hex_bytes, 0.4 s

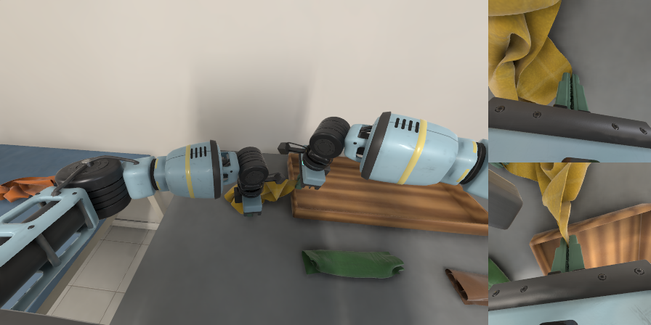R 170 427 383, -8 97 22, 12 -21 97, 2. L 18 500 333, 1 100 7, 8 7 -99, 2. Base. Head 7 41. Camera 514, 0 66 75, 100 0 0

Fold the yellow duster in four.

89B8456B87947DD7D6F927257345E88C881A88FF92800800800800800
